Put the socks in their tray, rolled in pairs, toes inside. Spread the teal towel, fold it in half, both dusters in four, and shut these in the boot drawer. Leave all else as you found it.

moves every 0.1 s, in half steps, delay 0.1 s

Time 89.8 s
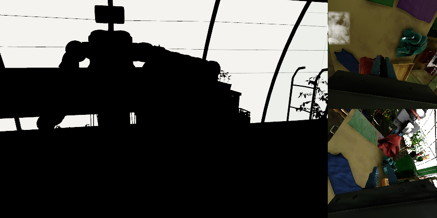C513 R432570545587541473527414457024e296614622 L482573537505597474521474406012e576524633

R463498473474490523503 L495494478512480501500
R463498475479486522500 L495496478512480503500
R463500475481480520500 L491496477509480504500
R463500475483478521500 L491498475509480506500
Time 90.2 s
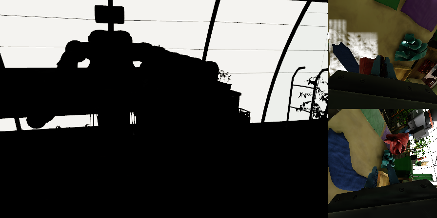C513 R424570539582550474545414476027e286604612 L481573532506598483535482408012e571524626

R462500477483478519500 L491498477508482508506
R476498488489486512500 L495498487505488505500
hold
hold
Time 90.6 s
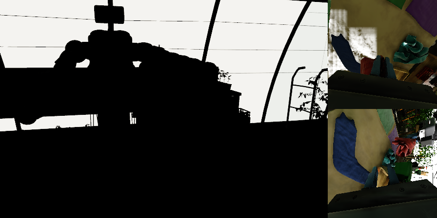C513 R419571536580556478555417488027e279597606 L480573529504599488544487411012e569525623

hold
R500498502
hold
hold
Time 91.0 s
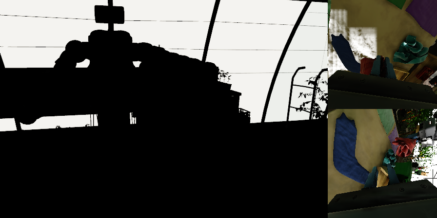C513 R419571536580556478555417488027e280597606 L480573529503599487544487411012e569525623

hold
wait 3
R502498502 L499496504
hold
hold
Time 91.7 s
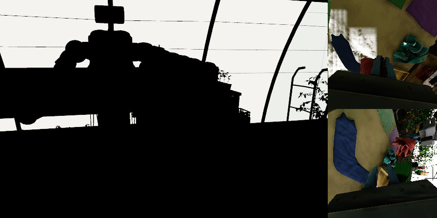C513 R420571536580556478555417488027e280597606 L480573529504599487544487411012e569525623

L500496502
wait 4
R481498492494490509503 L494498488503492503500
R466500480486480517505 L491498477507484506500
R457502472483476521500 L486500470508480508500
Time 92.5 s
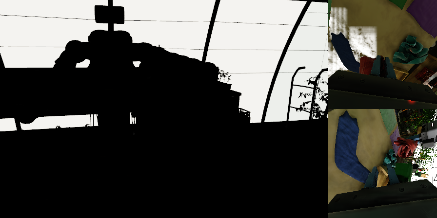C513 R416571534578560481560420496032e276593603 L480573526502599490549490413012e567526621

R457502472483476521500 L486500470508480508500
R455500471481476522500 L484498470508480508506
R457500474481476522503 L486498470509480506500
R456502476483476521500 L484498470509480506500e468504462
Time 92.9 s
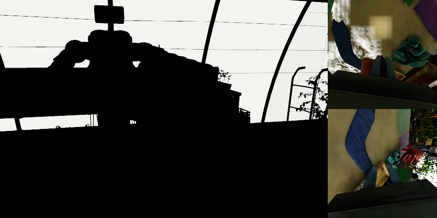C513 R408572528572568485570430515035e271585598 L477573520498600496560498420011e564527617

R455500473483476521500 L485498468508480508500
R455500471481476520500 L483498467508480508500
R456502469481476522504 L483500467508480508506
R457502472483478523500 L481500467508480508500
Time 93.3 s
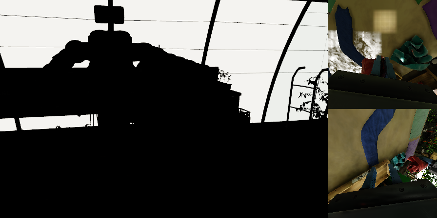C513 R398573521562578487575447539039e264574592 L473574512492600503572508431011e556529609

R457500472483478521500 L483500467508480508500
R457500472483476521500 L482500469508480508500
R458500470483476523503 L482500469507480506506
R460502470483476523500 L480500469507480506500
